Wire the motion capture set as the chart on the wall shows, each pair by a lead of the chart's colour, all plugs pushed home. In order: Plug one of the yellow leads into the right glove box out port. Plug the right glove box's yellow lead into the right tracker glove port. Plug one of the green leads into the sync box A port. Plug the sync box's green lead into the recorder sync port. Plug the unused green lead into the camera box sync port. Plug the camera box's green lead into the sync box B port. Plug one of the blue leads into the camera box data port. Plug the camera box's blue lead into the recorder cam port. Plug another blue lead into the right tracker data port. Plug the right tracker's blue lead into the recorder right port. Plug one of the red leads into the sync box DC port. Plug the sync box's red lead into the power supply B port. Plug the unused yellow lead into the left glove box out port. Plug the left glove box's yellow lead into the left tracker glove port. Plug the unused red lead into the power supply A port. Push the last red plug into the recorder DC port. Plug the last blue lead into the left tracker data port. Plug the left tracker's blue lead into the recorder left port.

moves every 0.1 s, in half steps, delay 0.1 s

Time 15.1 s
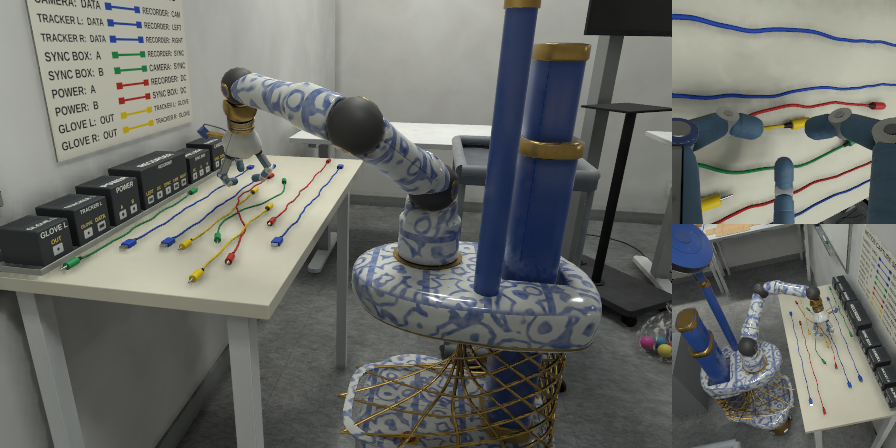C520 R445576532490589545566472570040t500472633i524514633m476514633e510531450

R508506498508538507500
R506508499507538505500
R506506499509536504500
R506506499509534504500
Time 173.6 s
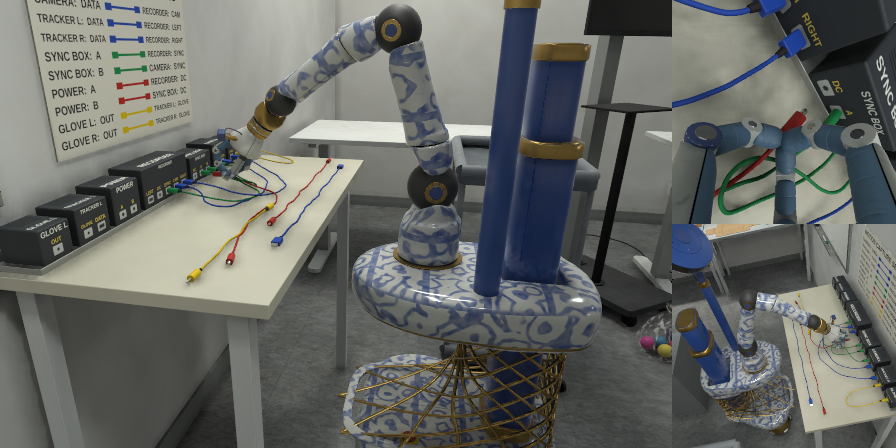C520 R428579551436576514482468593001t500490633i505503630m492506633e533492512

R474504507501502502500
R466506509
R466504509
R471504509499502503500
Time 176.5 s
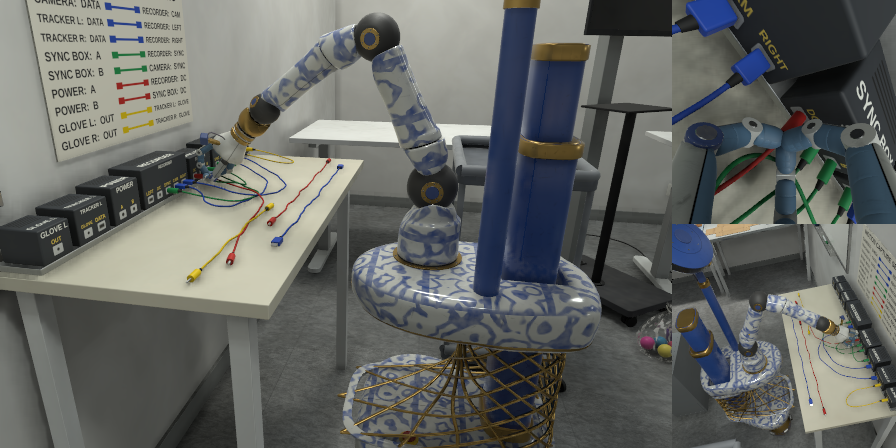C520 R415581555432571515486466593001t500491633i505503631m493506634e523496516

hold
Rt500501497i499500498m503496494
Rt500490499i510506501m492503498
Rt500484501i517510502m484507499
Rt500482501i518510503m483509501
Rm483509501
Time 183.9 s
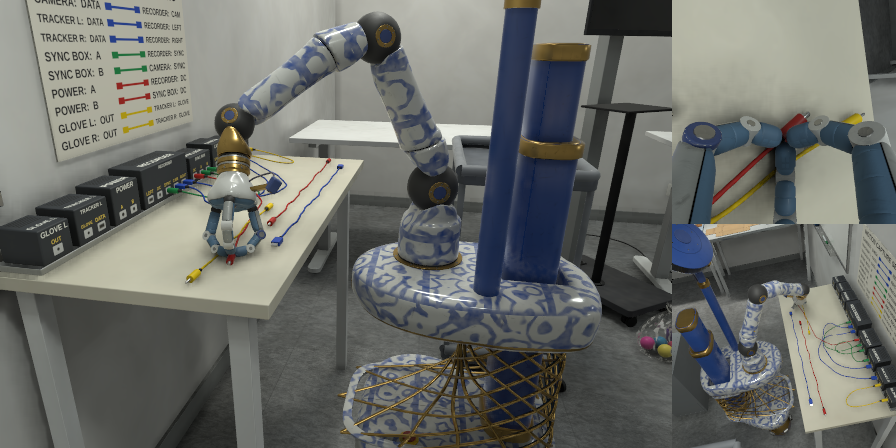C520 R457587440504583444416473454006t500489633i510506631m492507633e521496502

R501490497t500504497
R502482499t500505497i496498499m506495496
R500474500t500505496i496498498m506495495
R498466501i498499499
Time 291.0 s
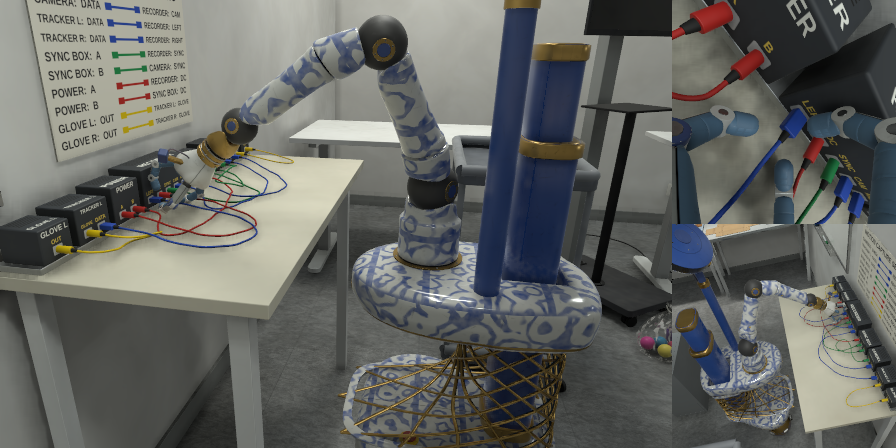C520 R406579502425565510488471595049t500467634i527516634m471517633e523498487

R503498501m496502500
R506492499i501500500m499501500
R515476499m501499501
R526462497m503499501
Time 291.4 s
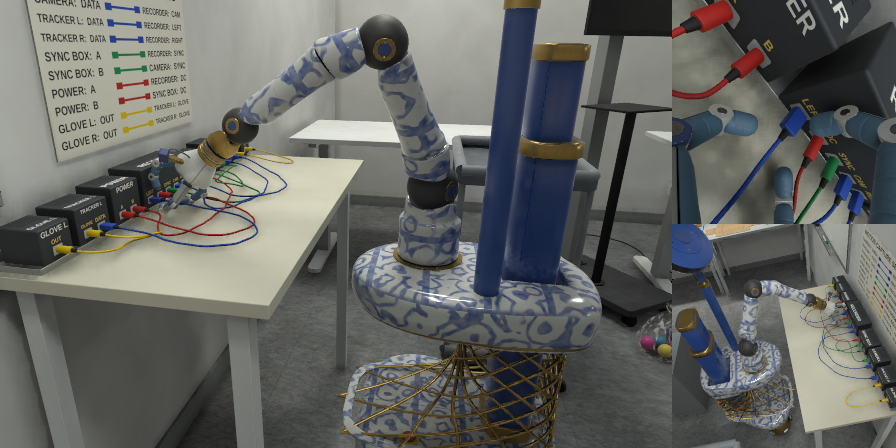C520 R407578502425565510488471595055t500467634i528516634m464520633e525498486

R545456503499504498500m504498501
R562456514500508496500m505498500
R573464538501510493500m505498500
R576476563500510488500
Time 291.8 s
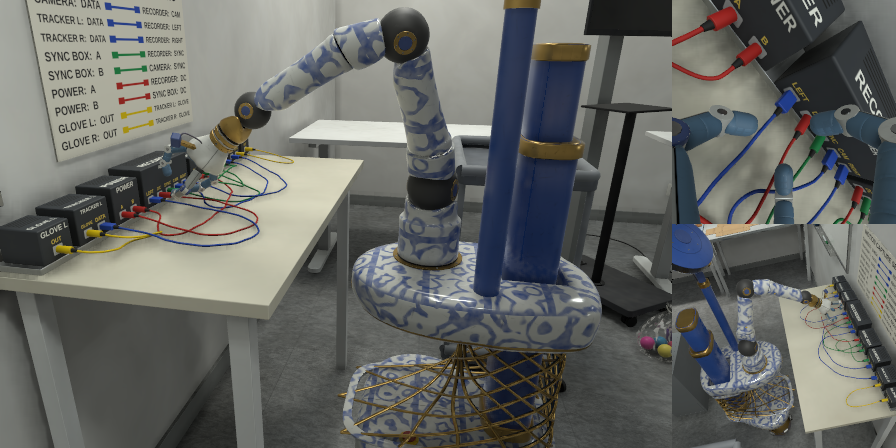C520 R417570504427567512490472595052t500467634i529516634m469518634e538494486

R575484578499508487500m502499500
R575488579499508485500
R575490582499506485500
R575490582499506485500
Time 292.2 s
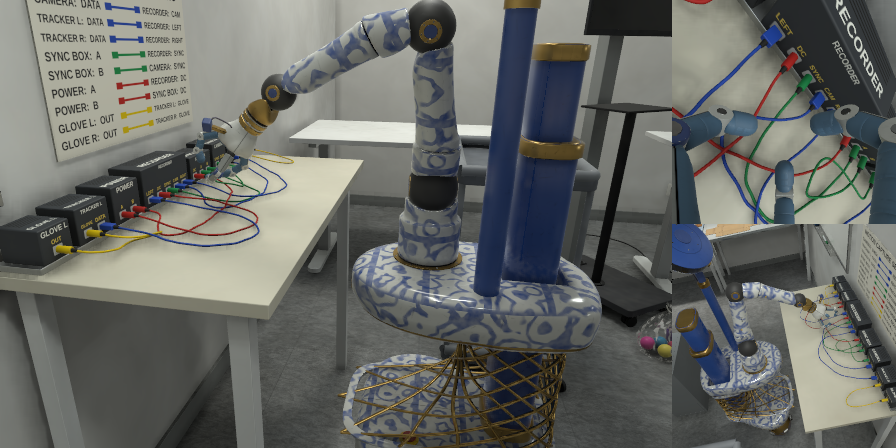C520 R431567518432572515492473596050t500467634i529516634m471517634e547491492

R576490584497508486500
R575490582497508486500
R573492583499506485500
R571494584498506483500
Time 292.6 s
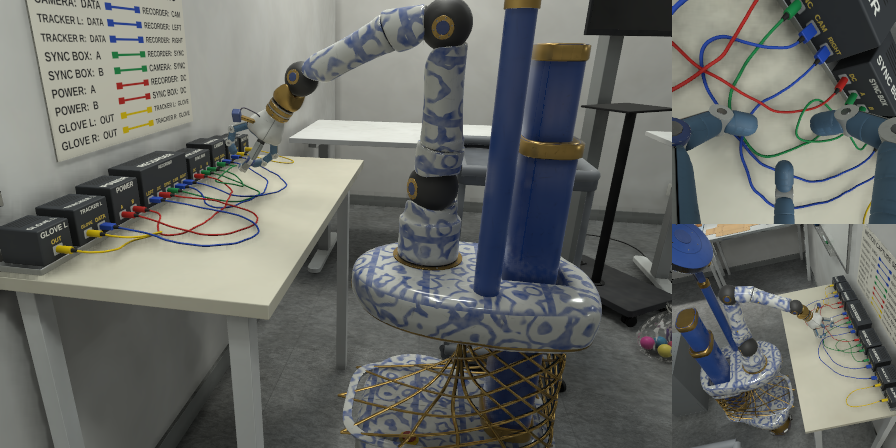C520 R446566535441579516494476597050t500467634i529516634m471517634e554490494

R572494586498506483500
R573492588498508483500
R574492585499506485500
R572494586497506486500
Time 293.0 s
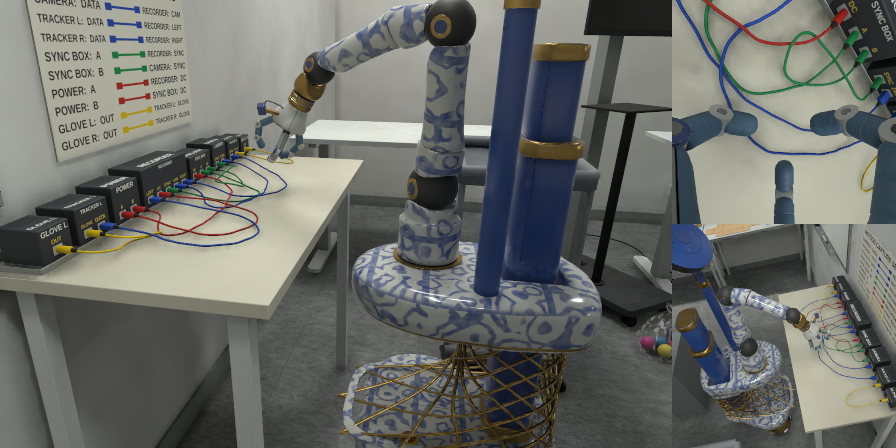C520 R461565552450585516495479598050t500467634i529516634m471517634e556490495

R572494586496508484500
R572492586496508484500
R571494584497506486500
R572494586497506486500
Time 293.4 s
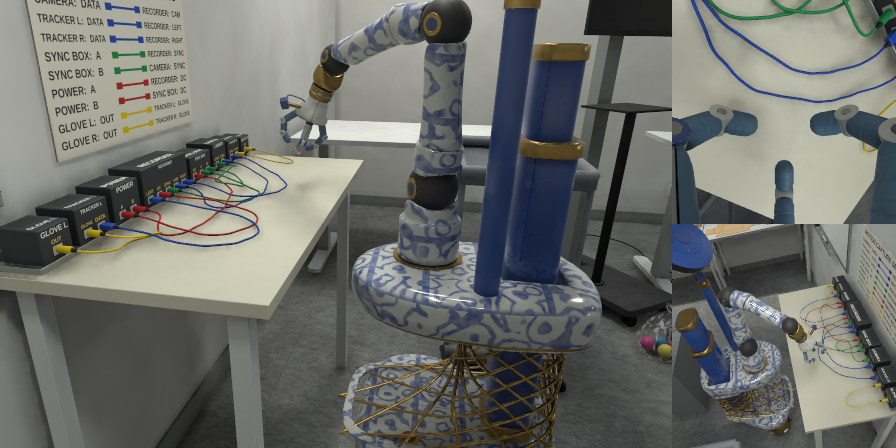C520 R476564570459590515497482598050t500467634i529516634m471517634e554489500

R571494584497506486500
R572494586496508484500
R570494582496508484500
R567494577497506486500
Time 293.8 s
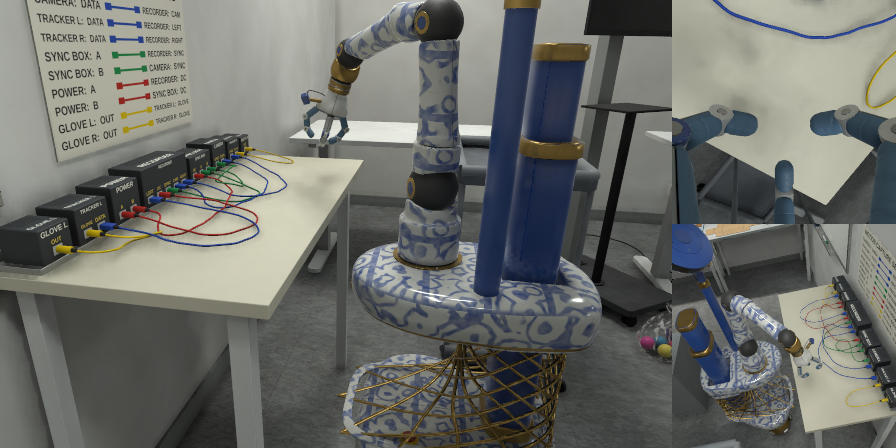C520 R493563590470595513500486599050t500467634i529516634m471517634e552489513

R557496562499506489500
R539500542498504492500
R520500523500502496500
hold
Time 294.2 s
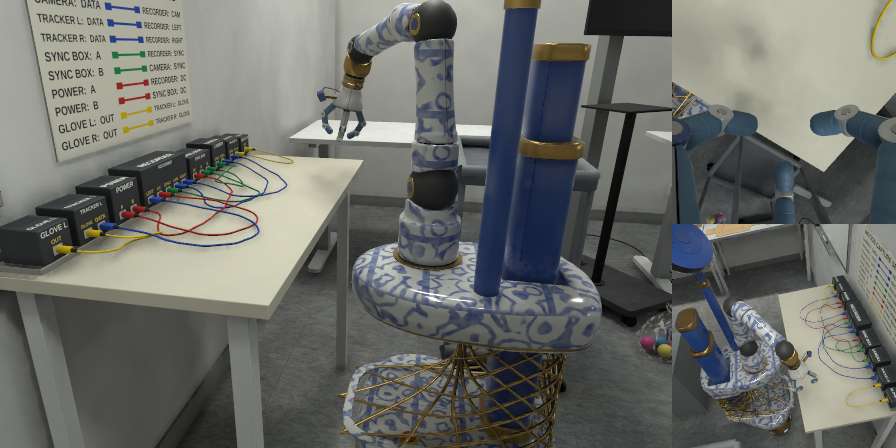C520 R503563600477596512502488599050t500467634i529516634m471517634e552489519

hold
hold
hold
hold
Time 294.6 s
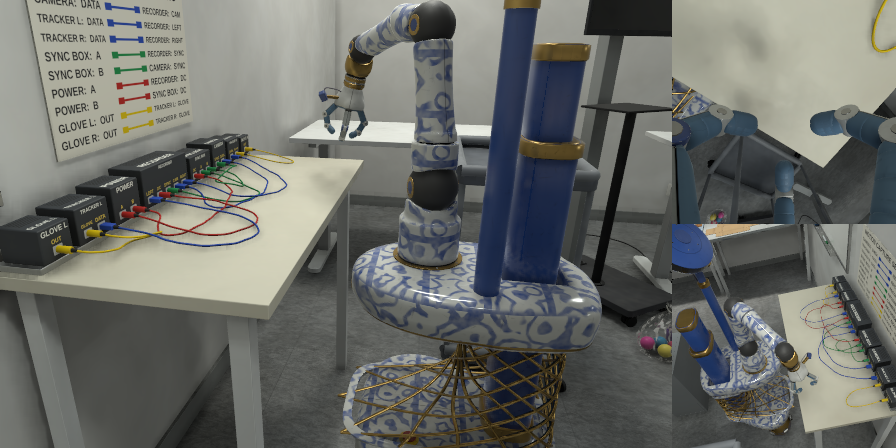C520 R504563602477597513502487599050t500467634i529516634m471517634e552489520

hold
hold
hold
hold
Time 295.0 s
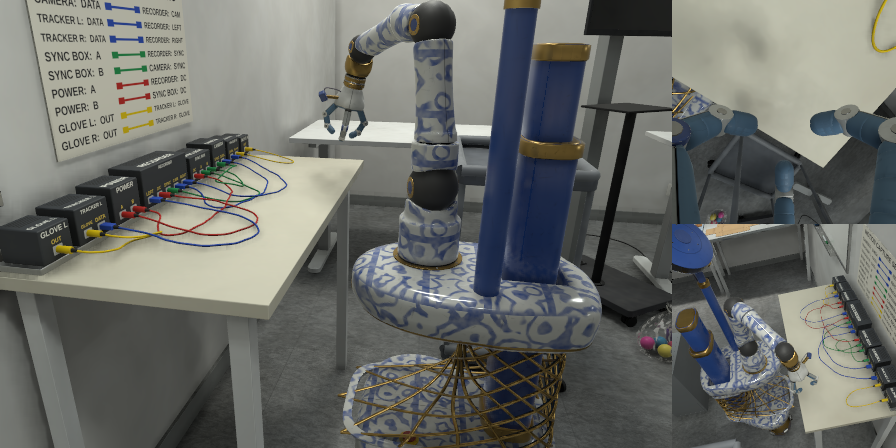C520 R504563602477597513502487599050t500467634i529516634m471517634e552489520

hold
hold
hold
hold
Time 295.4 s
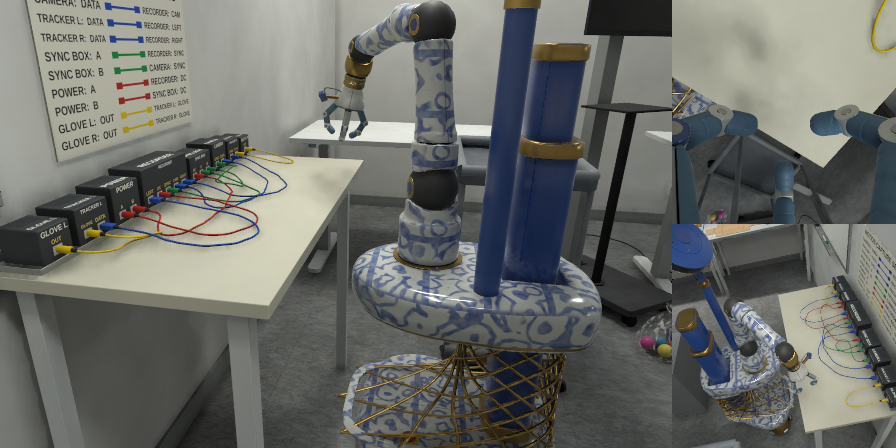C520 R504563602477597513502487599050t500467634i529516634m471517634e552489520

done
